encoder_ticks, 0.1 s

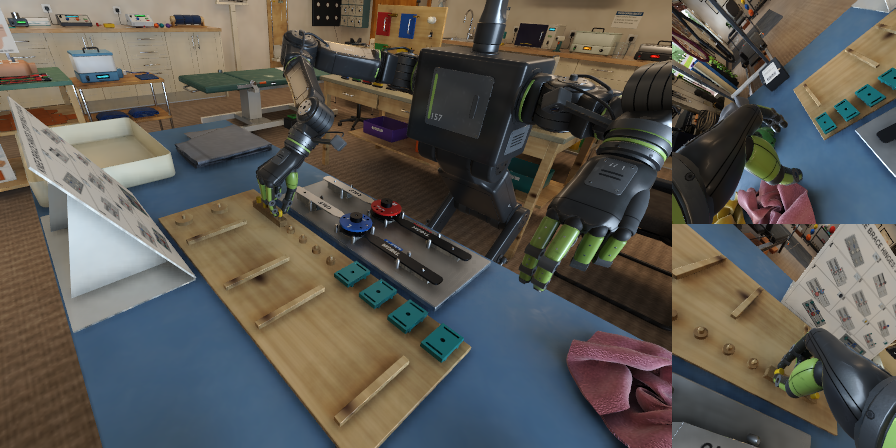R joints 102 32 -114 101 -126 60 -96, 564 -110 46, 5 -1 -100, 100 1 5, 1, tips 15 34 124, 16 55 126, 6 44 65, -9 40 58, -21 40 52. L joints 84 78 -65 107 77 -77 29, 481 393 180, -1 0 -100, -100 0 1, 71, tips 15 -4 125, 24 -89 125, 6 -90 126, -10 -40 66, -21 -39 60. Torso joints 324. Base. Camera 906 456 440, -57 -62 -55, -76 65 4
3206,2409,750,3193,620,2728,952,1,15,34,124,16,55,126,6,44,65,-9,40,58,-21,40,52,3004,2933,1310,3266,2919,1176,2377,71,15,-4,125,24,-89,125,6,-90,126,-10,-40,66,-21,-39,60,324,0,0,2048

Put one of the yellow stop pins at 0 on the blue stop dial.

3235,2415,763,3207,656,2737,921,0,16,47,120,18,43,121,6,44,64,-10,41,57,-21,41,52,3004,2933,1310,3266,2919,1176,2377,71,15,-4,125,24,-90,125,6,-89,125,-10,-40,66,-21,-39,59,324,0,0,2048
